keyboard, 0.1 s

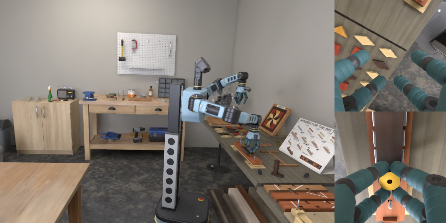R 612 582 1529, -1 100 0, 100 1 6, 0, tips 19 -8 132, 19 8 131, -19 10 131, -19 -8 131. L 626 313 1925, 0 100 -1, -84 0 -55, 48, tips 19 32 131, 19 -32 131, -19 -13 131, -19 12 131. Base. Camera 660, 1 21 98, 100 -4 0

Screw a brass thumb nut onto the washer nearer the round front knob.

R> e13 x1 thumb 1 0 0 index 0 5 0 middle 0 -3 0
